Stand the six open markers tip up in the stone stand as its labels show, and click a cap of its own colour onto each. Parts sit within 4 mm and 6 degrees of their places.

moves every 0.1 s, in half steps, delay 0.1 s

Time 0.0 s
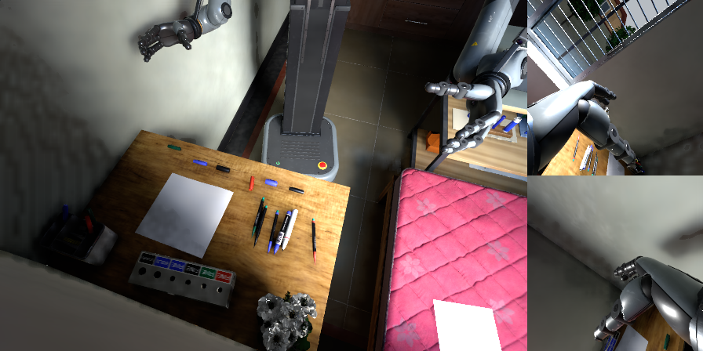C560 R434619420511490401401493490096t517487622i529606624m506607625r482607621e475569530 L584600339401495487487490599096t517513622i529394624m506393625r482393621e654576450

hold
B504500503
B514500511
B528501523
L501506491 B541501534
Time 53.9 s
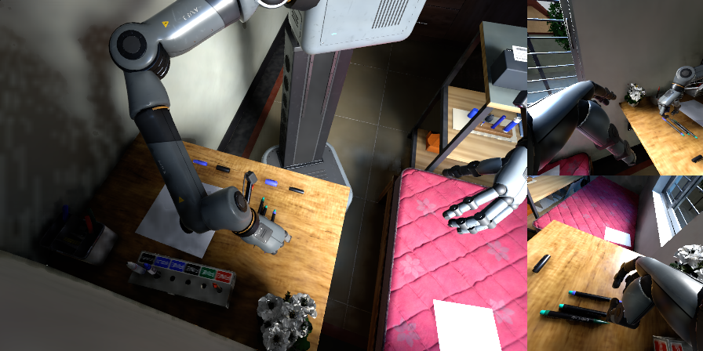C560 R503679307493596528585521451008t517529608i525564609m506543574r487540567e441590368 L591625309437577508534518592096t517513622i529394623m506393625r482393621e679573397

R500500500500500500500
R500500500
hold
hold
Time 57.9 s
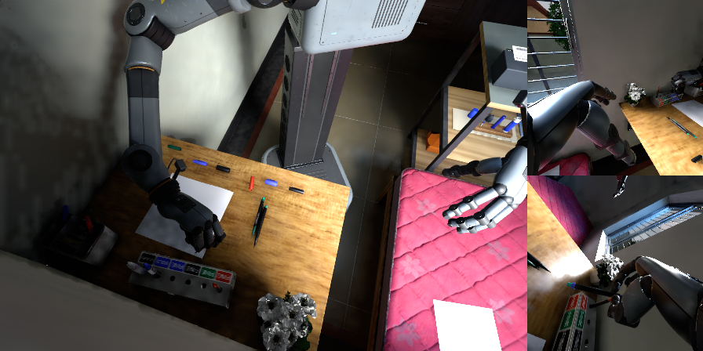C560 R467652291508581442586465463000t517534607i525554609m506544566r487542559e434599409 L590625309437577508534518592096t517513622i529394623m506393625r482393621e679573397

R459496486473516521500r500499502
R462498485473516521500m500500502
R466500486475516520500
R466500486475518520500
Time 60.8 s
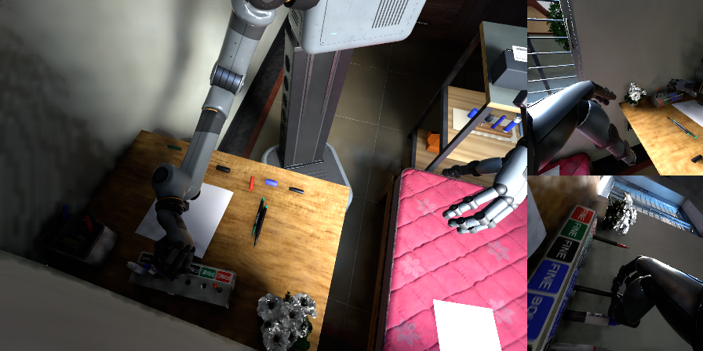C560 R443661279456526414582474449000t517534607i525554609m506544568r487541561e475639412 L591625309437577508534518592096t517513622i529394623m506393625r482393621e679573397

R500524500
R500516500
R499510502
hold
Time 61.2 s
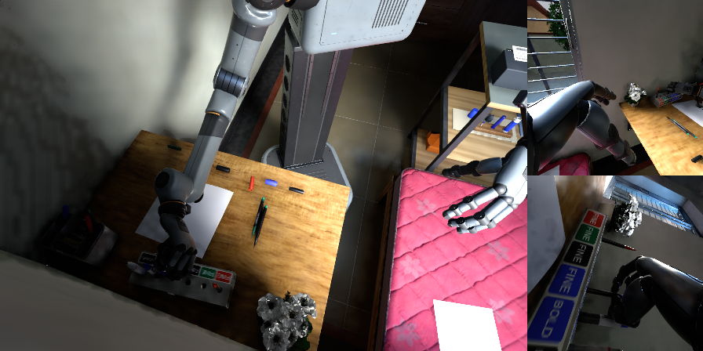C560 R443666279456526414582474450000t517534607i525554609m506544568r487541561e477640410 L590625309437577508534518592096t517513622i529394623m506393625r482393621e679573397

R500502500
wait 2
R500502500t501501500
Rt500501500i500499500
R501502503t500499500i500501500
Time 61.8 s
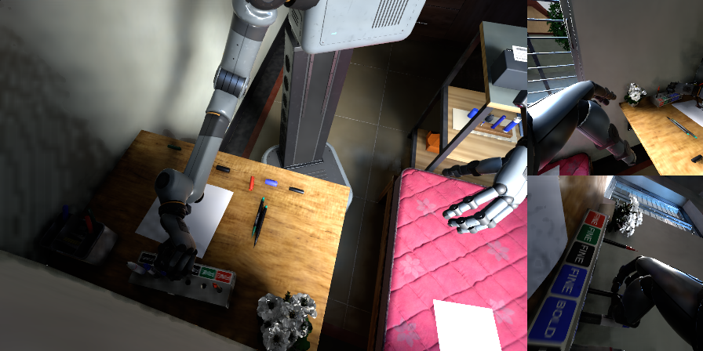C560 R443666279456526414582474449000t517534608i525554609m506544568r487541561e477640409 L591625309437577508534518592096t517513622i529394623m506393625r482393621e679573397

R503500507i500502500
R510496521t500497500i500503500
R517492532500498500500t500496500i500506500m500500501r500500501
R516492534504492498500i501507500m500500504r500499503
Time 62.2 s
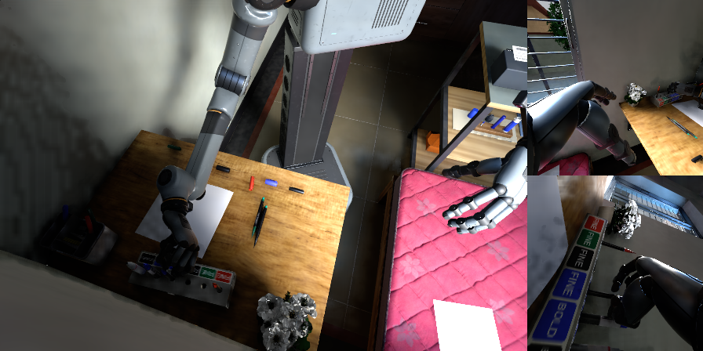C560 R445666282456526414582474449001t517532608i525556609m506544568r487541561e478640412 L590625309437577509534518592096t517513622i529394623m506393625r482393621e679573397

R514492530508484495500t500499500m500500505r500499504
R511500528513476494500r500499504
R510508525517472492500t500498500i500502500m500500503r500500503
R509512523520470491500t501493501i501507500
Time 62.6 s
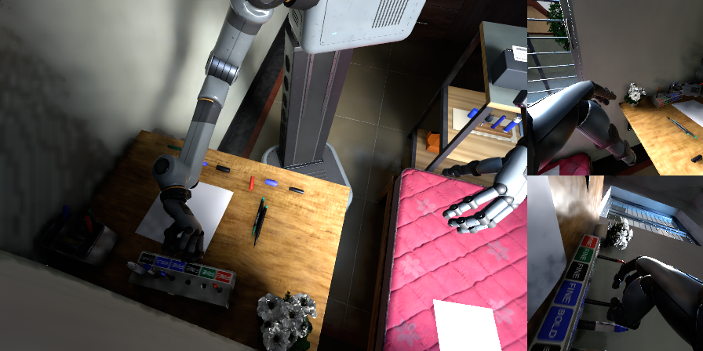C560 R448666289468534412588475459007t517530608i525562609m506544573r487540565e471636419 L590625309437577508534518592096t517513622i529394623m506393625r482393621e679573397

R512514522520470491500t500488500i501512500
R515516521523472491500t500484503i501516503r500500501
R516516520527474491500t500485509i501518511
R518514516530478490500t500485514i501514515e454464483
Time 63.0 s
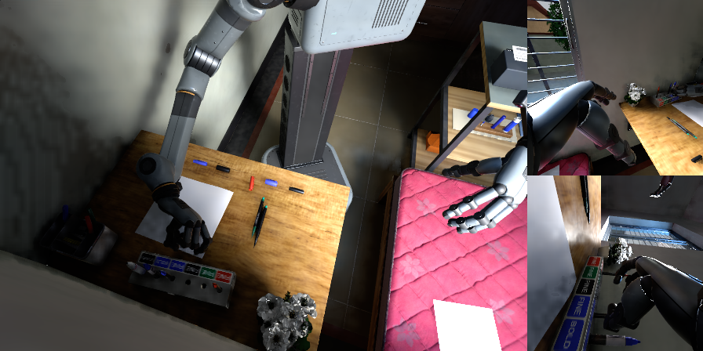C560 R452670294490550414593475474027t517516609i527577611m506544575r487540566e458628420 L590625309437577508534518592096t517513622i529394623m506393625r482393621e679573397

R521516516533482490500t500490512
R525512516534486488500
R528510515534490488500i500501501
R532508513534492488500i500502500
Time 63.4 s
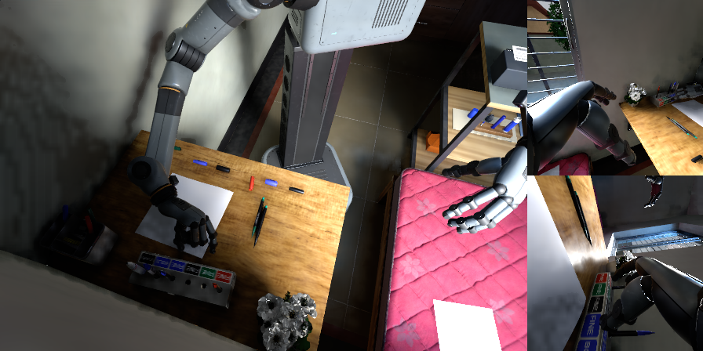C560 R457674298505570429594473479046t517504623i527588625m506544575r487540567e448620416 L590625309437577508534518592096t517513622i529394623m506393625r482393621e679573397

R535506513535496489500t500498500
R537504512535500489500t500498500i500501500
R540502511536500488500
R543500511536502488500
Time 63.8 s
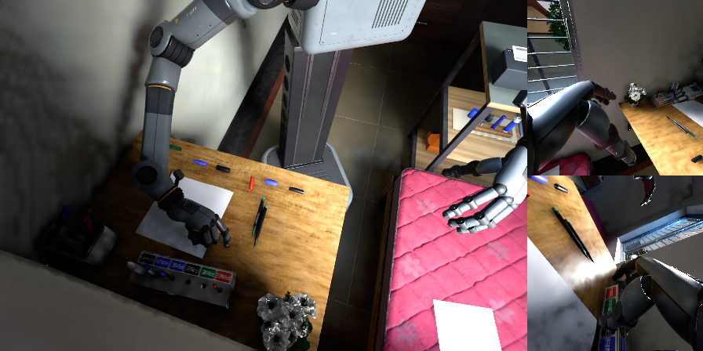C560 R466676301512586450592471474048t517503623i528590625m506544575r487540567e442613411 L590625309437577508534518592096t517513622i529394623m506393625r482393621e679573397

R546498510535504489500
R550498510536504492500
R555496511535504494500
R562494511536506495500
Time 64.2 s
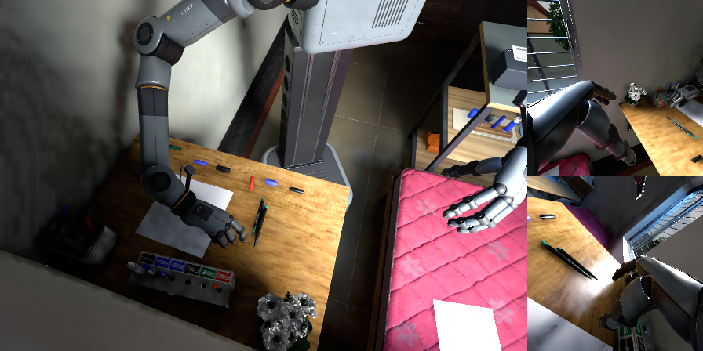C560 R476676305517595475589474464048t517502623i528590625m506544575r487540567e438606404 L590625309437577508534518592096t517513622i529394623m506393625r482393621e679573397

R566492511538506496500
R571492512536506499500e495476452
R575494512537508502500e500480448
R576498510536508504500
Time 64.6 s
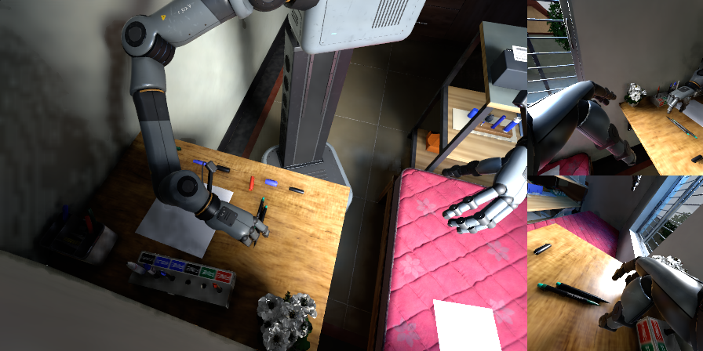C560 R491675308517598501587485453048t517502623i528590625m506544575r487540567e436600394 L590625309437577508534518592096t517513622i529394623m506393625r482393621e679573397

R572502510535508505500
R554512508526506504500
R533518504515504502500
R515514502506502502500
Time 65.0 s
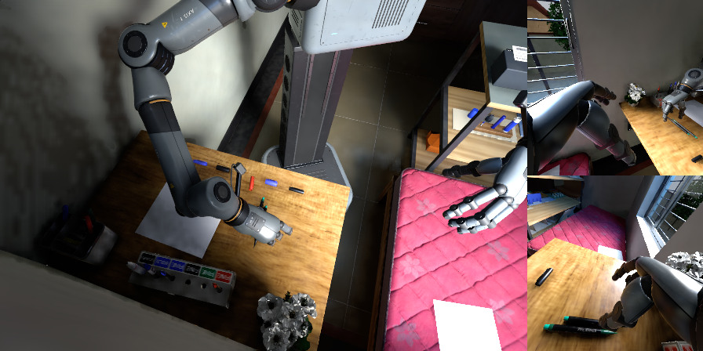C560 R505677311514597522585500447048t517502623i528590625m506544575r487540567e438597382 L591625309437577508534518592096t517513622i529394623m506393625r482393621e679573397

hold
hold
hold
hold
R496518502
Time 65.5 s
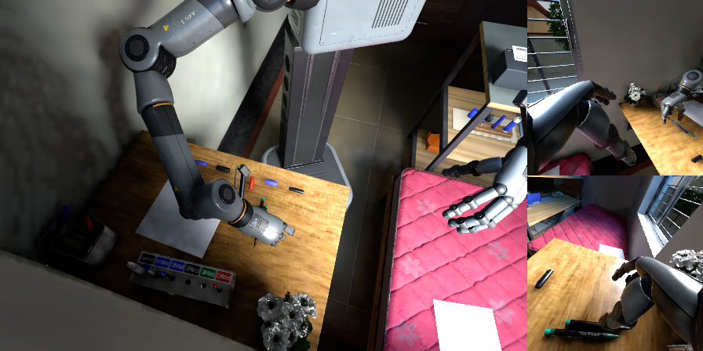C560 R506678311514596523584501446048t517502623i528590625m506544575r487540567e439599381 L590625309437577508534518592096t517513622i529394623m506393625r482393621e679573397

R491536506500498500500
R494536506
R499524502
R500514500
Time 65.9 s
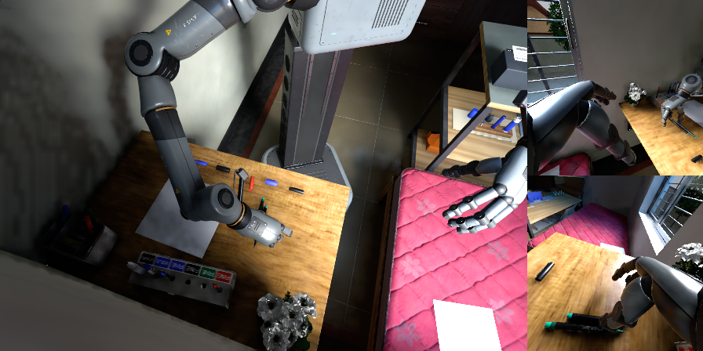C560 R505683312514596523585501447048t517502623i528590625m506544575r487540567e440602381 L590625309437577508534518592096t517513622i529394623m506393625r482393621e679573397

R503508499
R509504496
R515500495
R519500496t500501500
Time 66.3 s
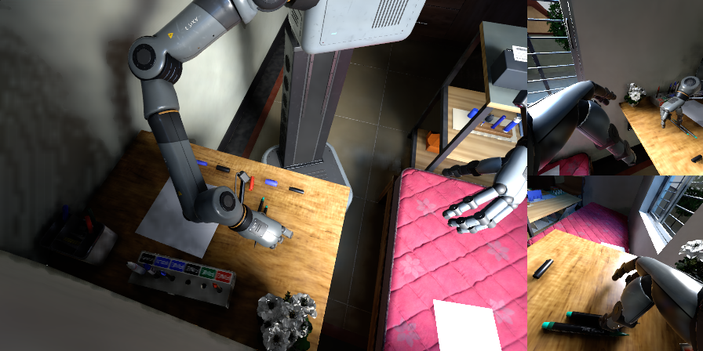C560 R506686312513596523585501447049t517502623i528590625m506544575r487540567e441603381 L590625309437577508534518592096t517513622i529394623m506393625r482393621e679573397

R520500494
R520502494
R519502496
R512494496
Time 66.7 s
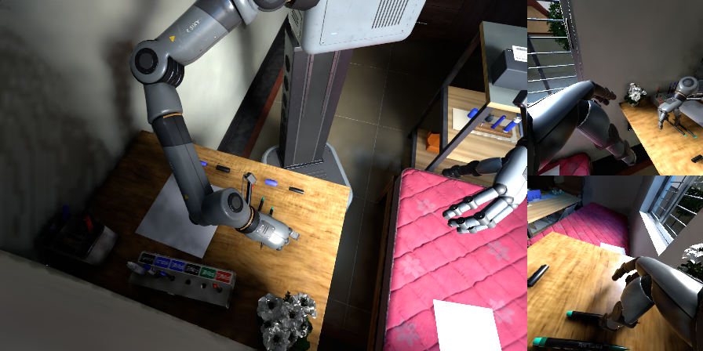C560 R510686311513596523585501447049t517502623i528590625m506544575r487540567e442604378 L590625309437577508534518592096t517513622i529394623m506393625r482393621e679573397

R500486500
R482488505
R469498511
R474506507
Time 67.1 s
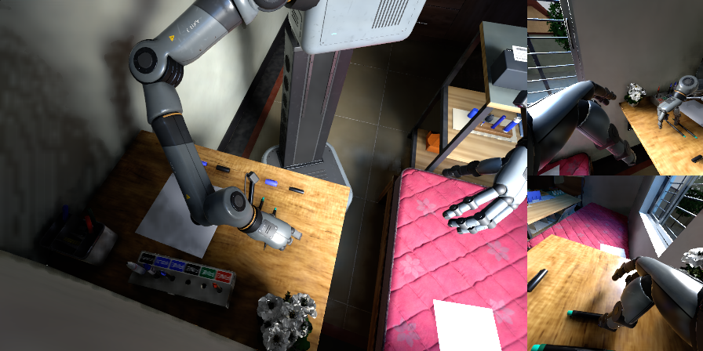C560 R510684311513596523585501447048t517502623i528590625m506544575r487540567e442603379 L591625309437577508534518592096t517513622i529394623m506393625r482393621e679573397

R486510503
R496512500
R500514500
R506508499
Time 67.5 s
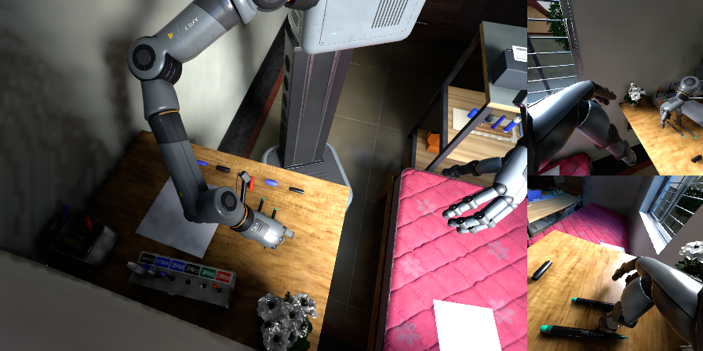C560 R506686312513596523585501447048t517502623i528590625m506544575r487540567e441603380 L590625309437577508534518592096t517513622i529394623m506393625r482393621e679573397

R511502498
R514500497
R515500495
R512500496
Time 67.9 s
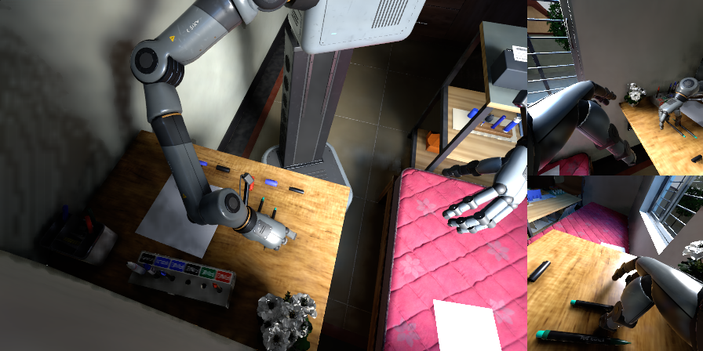C560 R508687311513596523585501447048t517502623i528590625m506544575r487540567e442604379 L590625309437577508534518592096t517513622i529394623m506393625r482393621e679573397

R512500496
R514500497
R514498497t500502498i500497496
R508486498t500506493i499491489
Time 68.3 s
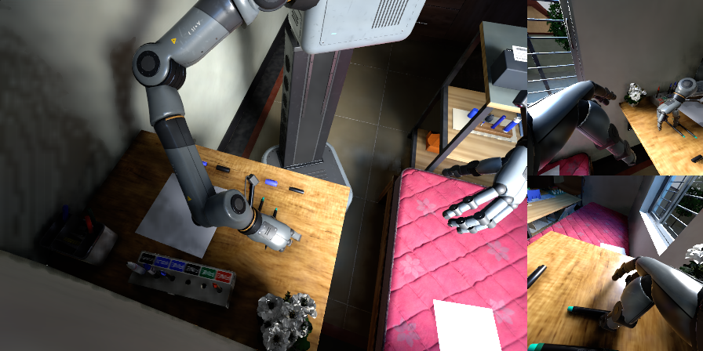C560 R511687310513596523585501447048t517502623i528590625m506544575r487540567e443605378 L590625309437577508534518592096t517513622i529394623m506393625r482393621e679573397

R500476500t500512485i499488485
R485476498501500503500t500511486i499490488
R473482495503500507500t500510491i499490494
R468486491504500509500t500510497i499490499
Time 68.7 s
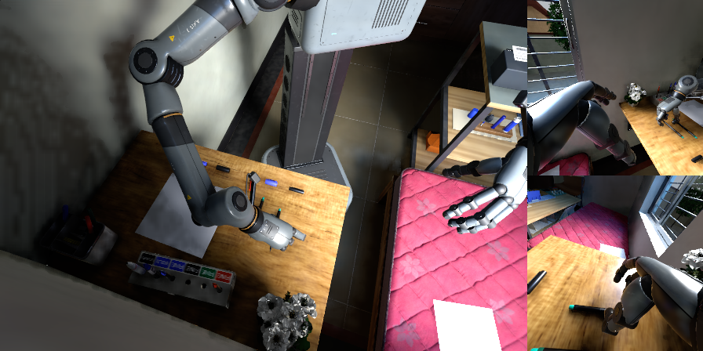C560 R511683310513596523585502447030t517514611i527577610m506544575r487540567e442602377 L591625309437577508534518592096t517513622i529394623m506393625r482393621e679573397

R469488492504500509500t500511499i499489500
R482492495t500503499i500499499
R493496500t501505498i500495497m500500498r500500498
Rt500498500i500498500m500500501r500500499
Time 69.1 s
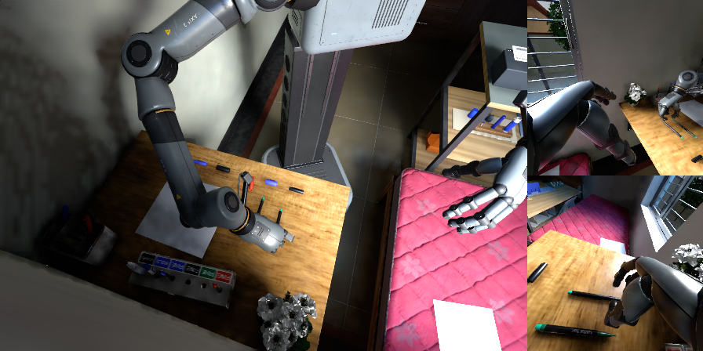C560 R505680308507597525585508447014t517525608i526566609m506544575r487540567e441598376 L590625309437577508534518592096t517513622i529394623m506393625r482393621e679573397

R500500500t500501501m500500501r500500501
Rt500502501r500500501
Rt500504500
Rt500502499i500497499m500500499
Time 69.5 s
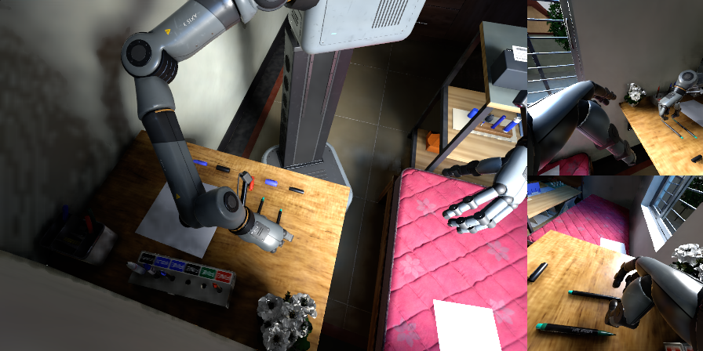C560 R504680308507596525585508447012t517525608i526564609m506544575r487540567e440598376 L590625309437577508534518592096t517513622i529394623m506393625r482393621e679573397

Rt500508497i499491496m500500497r500500497
Rt500501500i500499500m500499500r500500499
Ri500503501m500500501r500500501
Rr500500502
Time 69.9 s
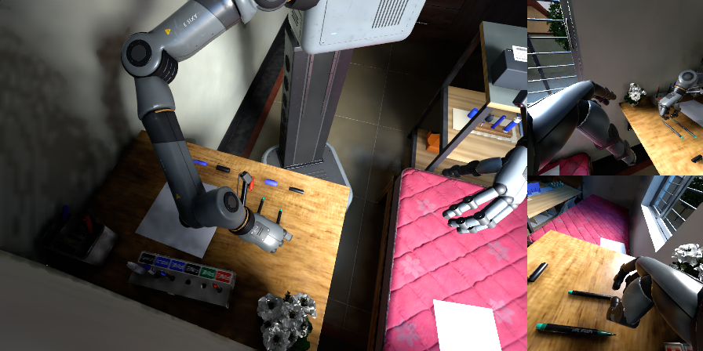C560 R504680308507596525585508447003t517531606i525558607m506544573r487540565e440598376 L590625309437577508534518592096t517513622i529394623m506393625r482393621e679573397

hold
hold
R506526499500496500500
R512552496500494500500
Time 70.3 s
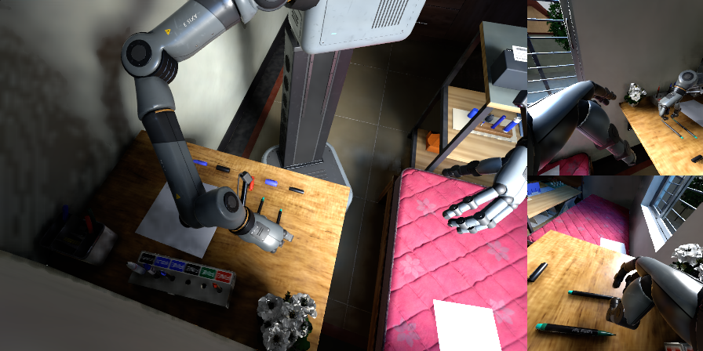C560 R504680308507596525585508447008t517529607i525564609m506544575r487540567e440598376 L590625309437577508534518592096t517513622i529394623m506393625r482393621e679573397

R509548496
R504532498500498500500t500503500i500498500
R500520500t500505500i500495500
R499512502
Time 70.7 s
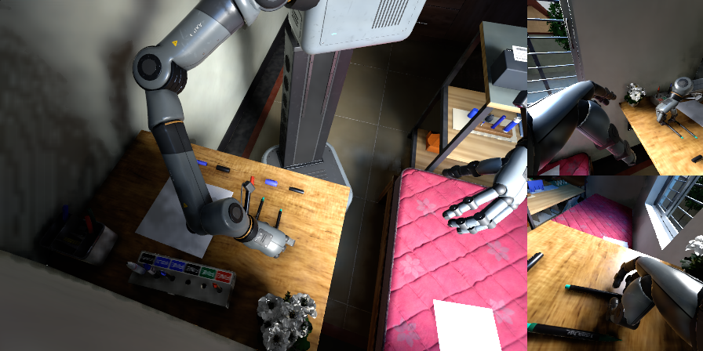C560 R506690308506596526586508450008t517529607i525564609m506544575r487540567e445605374 L590625309437577508534518592096t517513622i529394623m506393625r482393621e679573397

R499506502i500495500
Ri500496500
R500504500t500501500i500496500
Rt500502501i500496501
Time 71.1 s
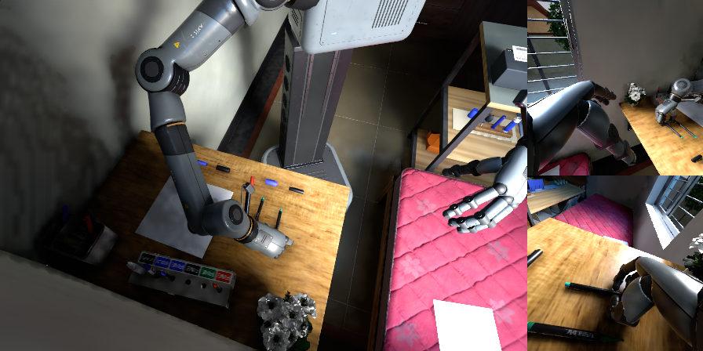C560 R506691308507596526586507450000t518534607i525557608m506544575r487540567e445606374 L591625309437577508534518592096t517513622i529394623m506393625r482393621e679573397

Rt500498501i500501501
Rt500501499i500499499m500500499r500500499
R499504502t500502498i500498498m500500497r500500497
R499496502
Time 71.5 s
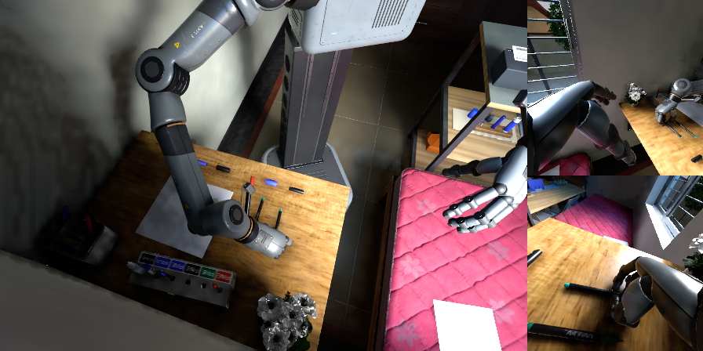C560 R506691308507596526586508450000t518534607i525556608m506544575r487540566e445606374 L591625309437577508534518592096t517513622i529394623m506393625r482393621e679573397

R499486502t500503499i500497499m500500497r500500497
R500478500m500500497r500500497
R499472502498500499500t501502500m500500497r500500497e490490508
R494460498492500497500i500499500m500500497r500500497
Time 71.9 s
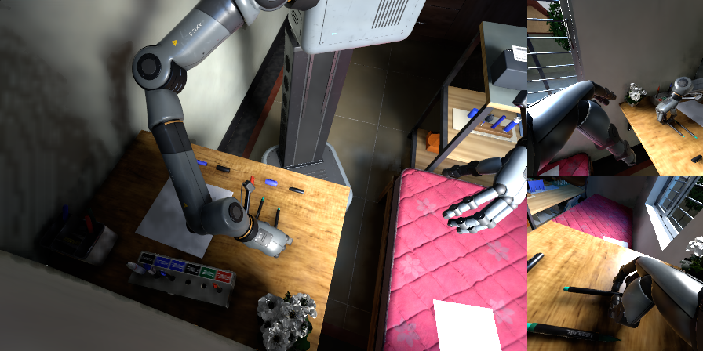C560 R506688308506596526586508450000t517535606i525555608m506544570r487540562e444604374 L590625309437577508534518592096t517513622i529394623m506393625r482393621e679573397

R485454498486500496500r500501498
R475450494477500492500t500502500
R465450492469500490500r500501500
R457452489464502489500
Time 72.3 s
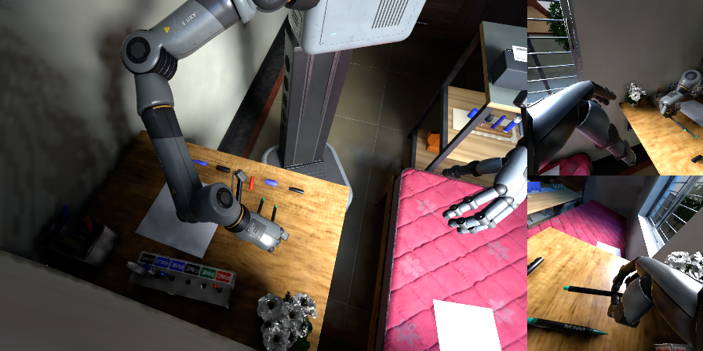C560 R502678306511599512586497450000t517535607i525555609m506544568r487541560e439599380 L591625309437577509534518592096t517513622i529394623m506393625r482393621e679573397

R454456487464502489500t501503499i500497499
R449458484465502492500
R444460481464504496500i500496498m500500499r500500499
R438462478464504501500t501504499m500500498
